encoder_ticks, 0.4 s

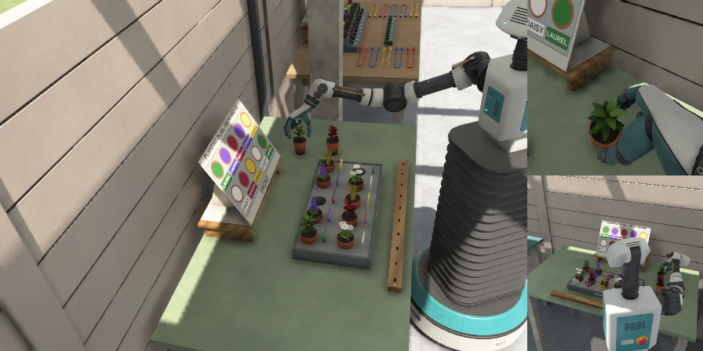R joints 55 31 49 45 -68 2, 659 -452 40, 12 44 -89, 97 -26 0, 68, tips 15 5 124, 24 88 125, 6 88 125, -10 40 66, -22 39 60. Torso joints 342. Base. Camera 1144 1205 1161, -14 -78 -61, -96 25 -9
2670,2399,2607,2562,1269,2074,68,15,5,124,24,88,125,6,88,125,-10,40,66,-22,39,60,342,0,0,2048

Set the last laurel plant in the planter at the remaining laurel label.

2657,2381,2590,2556,1301,2066,49,15,17,124,24,76,125,6,76,125,-10,40,66,-21,39,59,343,0,0,2048
